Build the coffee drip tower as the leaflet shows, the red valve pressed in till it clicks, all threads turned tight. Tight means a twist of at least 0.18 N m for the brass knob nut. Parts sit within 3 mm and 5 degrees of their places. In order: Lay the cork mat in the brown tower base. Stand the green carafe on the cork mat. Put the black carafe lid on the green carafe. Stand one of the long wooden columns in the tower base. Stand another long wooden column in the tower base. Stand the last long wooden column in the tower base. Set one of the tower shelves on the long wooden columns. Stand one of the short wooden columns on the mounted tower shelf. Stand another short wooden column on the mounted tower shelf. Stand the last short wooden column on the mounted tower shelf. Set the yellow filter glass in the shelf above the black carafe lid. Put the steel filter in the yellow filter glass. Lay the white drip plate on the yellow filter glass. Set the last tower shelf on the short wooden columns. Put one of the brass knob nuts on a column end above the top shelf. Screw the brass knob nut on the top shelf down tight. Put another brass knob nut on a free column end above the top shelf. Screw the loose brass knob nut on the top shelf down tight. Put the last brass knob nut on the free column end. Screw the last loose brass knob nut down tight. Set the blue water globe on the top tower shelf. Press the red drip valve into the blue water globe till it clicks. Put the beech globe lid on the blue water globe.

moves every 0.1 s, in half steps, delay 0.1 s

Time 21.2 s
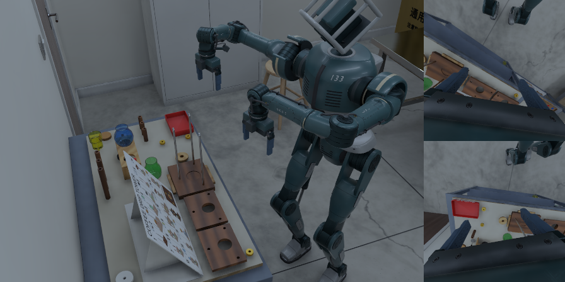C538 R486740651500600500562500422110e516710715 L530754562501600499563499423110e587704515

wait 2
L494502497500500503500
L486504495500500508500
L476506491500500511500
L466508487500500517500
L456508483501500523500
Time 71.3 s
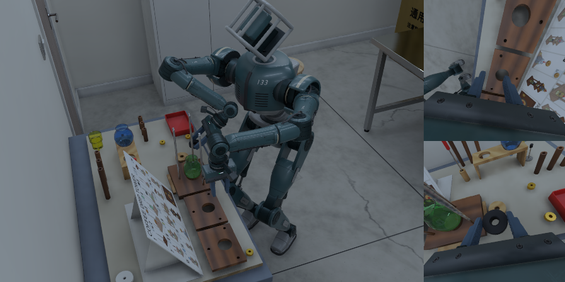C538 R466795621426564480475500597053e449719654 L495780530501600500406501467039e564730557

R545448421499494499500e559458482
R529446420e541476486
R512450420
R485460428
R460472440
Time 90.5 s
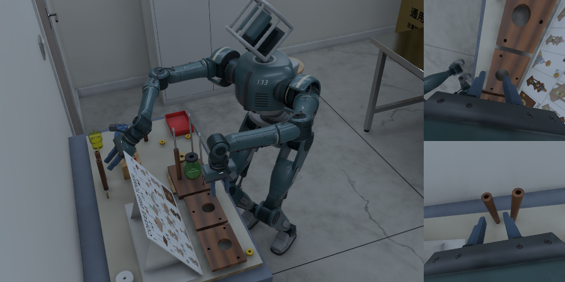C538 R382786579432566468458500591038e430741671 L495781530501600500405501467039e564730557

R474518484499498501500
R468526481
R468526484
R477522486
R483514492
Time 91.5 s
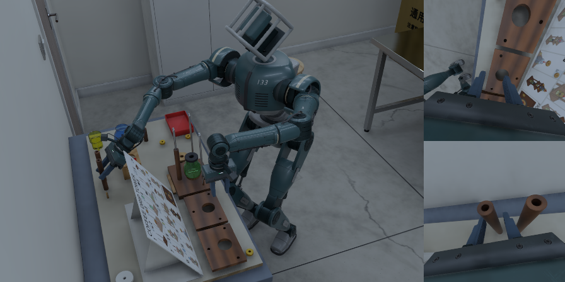C538 R374794574432565467457500590038e435747663 L495781530501600500405501467039e564730557

R500500500
hold
hold
hold
hold
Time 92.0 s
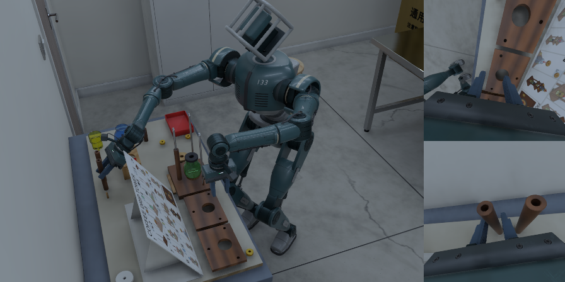C538 R373794574431564467457501590029e434747663 L495781530501600500405501467039e564730557

hold
hold
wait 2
R500480500
R500460500
R504452498
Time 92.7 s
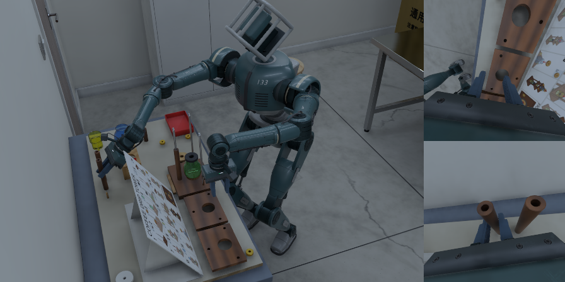C538 R373792574431564467457501590019e434746663 L495781530501600500405501467039e564730557

R513454498
R534448493500498500500e499462507
R552442492501496499500
R565434490501494499500
R572432488500494500500
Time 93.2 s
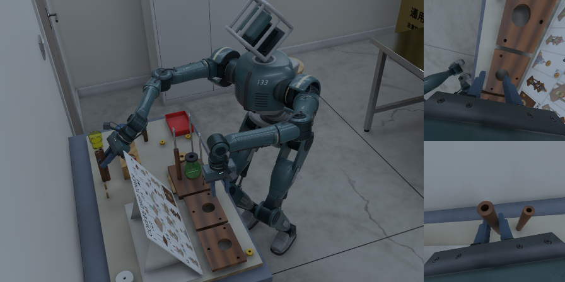C538 R379780573431564466456501590019e434738665 L495781530501600500405501467039e564730557

R573432487500494500500
R576430484500494500500
R577430485500494500500
R576432487500492500500
R578434488500492500500
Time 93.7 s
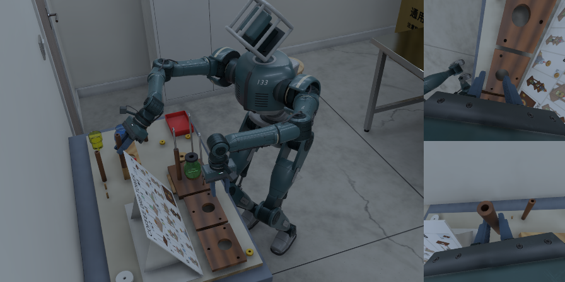C538 R398761570434564462451501587019e436727666 L495781530501600500405501467039e564730557

R582434489500494500500
R582436492500494500500
R583442494501492499500
R585444498501492499500
R589446499500492500500
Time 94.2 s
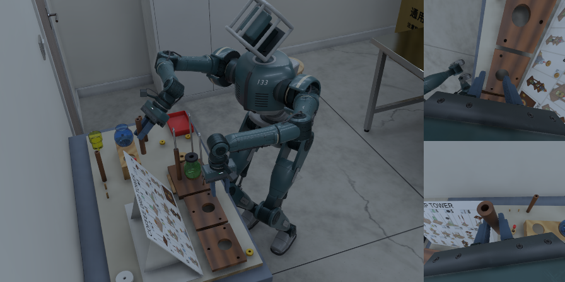C538 R423741567437565457444501583019e442717663 L495781530501600500405501467039e564730557

R591452503500494500500
R592456508500494500500
R595460510500494500500
R595462510500494500500
R594462509500494500500e541464492
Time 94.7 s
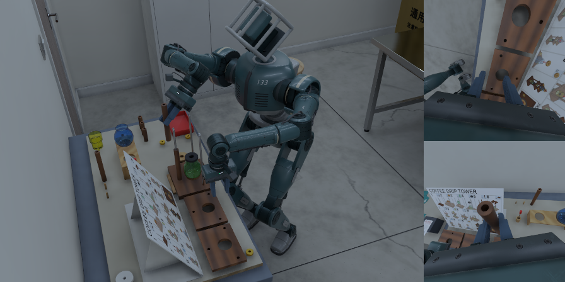C538 R448728568440564453439501579019e450708661 L495781530501600500405501467039e564730557

R586464508500494500500
R568470504
R547480500500498500500
R524490498
R507498498500498500500
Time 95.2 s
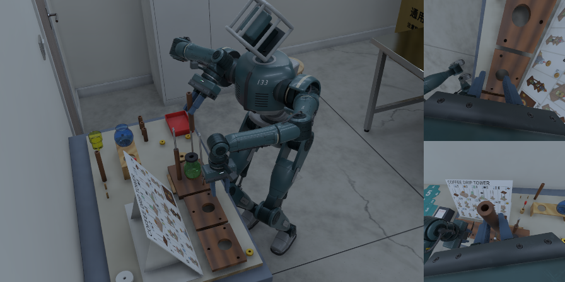C538 R469719570442564450436501577019e460701658 L495781530501600500405501467039e564730557

hold
hold
hold
R510504496503500497500
R518510490506500494500
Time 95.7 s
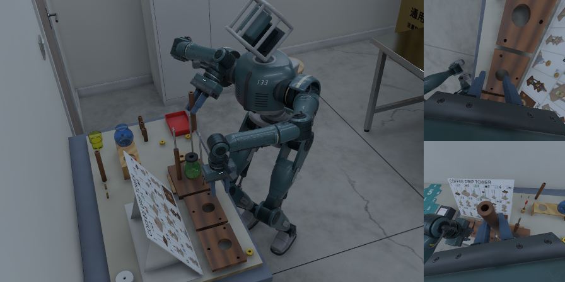C538 R470719569442564450435501576019e461701658 L495781530501600500405501467039e564730557

R518512490506500494500
R511512494
R504512498500500497500
R501512499
R500510500
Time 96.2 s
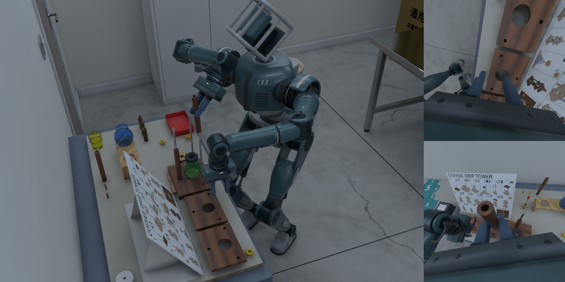C538 R473722568445568452435501576019e463702655 L495781530501600500405501467039e564730557

R500508500
R500508500
R500508500
R500506500
hold
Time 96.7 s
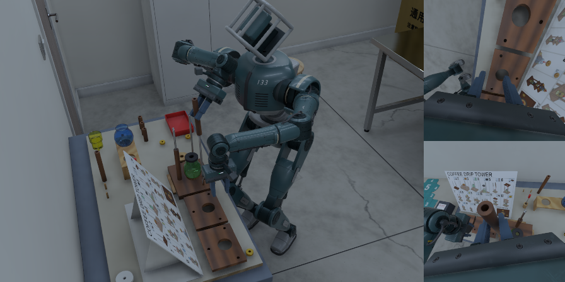C538 R473724568445568452435501576019e462703655 L495781530501600500405501467039e564730557

hold
hold
R499504499
R497508497
R501508501
R504506504
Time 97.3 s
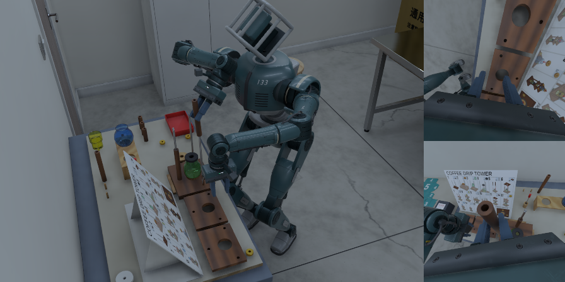C538 R473725567445568452435501576019e462703654 L495781530501600500405501467039e564730557

R504506504500500503500
R504506504497500503500
R503504503
R501502501500500500500
hold
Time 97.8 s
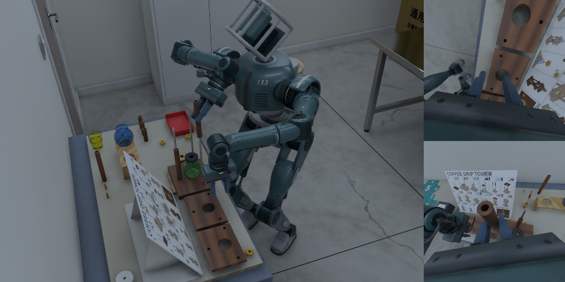C538 R474727568444566451435501576019e461703655 L495781530501600500405501467039e564730557

hold
R501520501499500501500
R501542501497500503500
R500564500
R499580499
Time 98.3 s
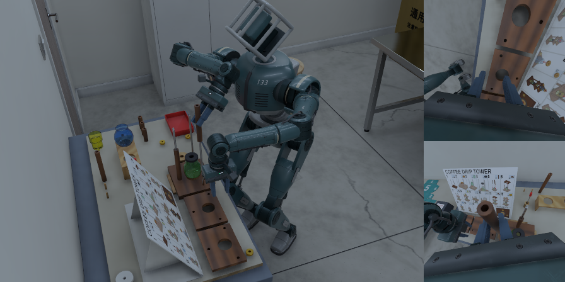C538 R474731568443565450435501576019e460705655 L495781530501600500405501467039e564730557

R500588500
R500590500
R500586500
R500586500
R500586500
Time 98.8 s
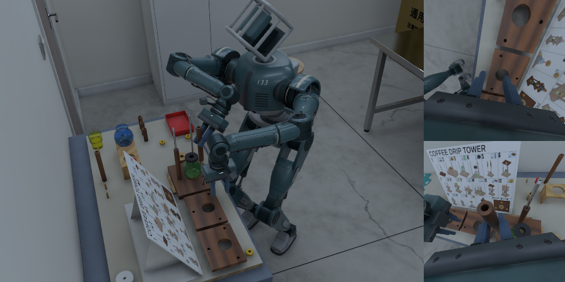C538 R474757568443565450435501576019e455714651 L495781530501600500405501467039e564730557

R500588500
R500588500
R500584500
R500574500
R500556500
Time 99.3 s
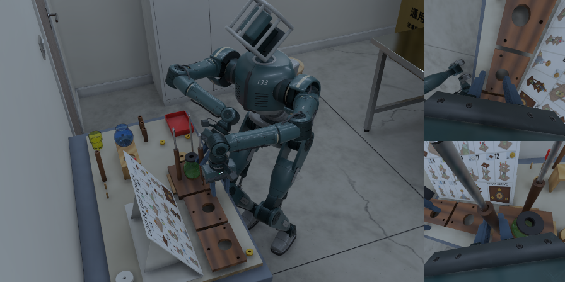C538 R474781569443565450435501576019e453726647 L495781530501600500405501467039e564730557

R500534500e503512494
R500518500
R500508500
hold
hold
R500502500500500500512
